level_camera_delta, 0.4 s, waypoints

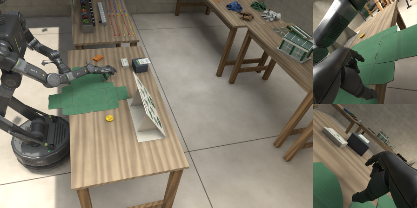R -256 1270 1613, 38 89 25, 75 -45 49, 55, tips 16 -1 125, 15 95 126, 6 43 75, -10 40 66, -21 39 60. L -580 1270 1495, 26 93 -25, -67 36 65, 56, tips 15 2 125, 15 -95 126, 6 -44 75, -10 -40 66, -22 -39 60. Base. Camera 1324, 6 70 72, 100 -9 0

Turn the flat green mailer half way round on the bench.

R503506505500500500499t500501500i500500500m500500500r500500500l500500500 L506506491500500500501t500500500i500499500m501500500r500499501l500500500 B500500500
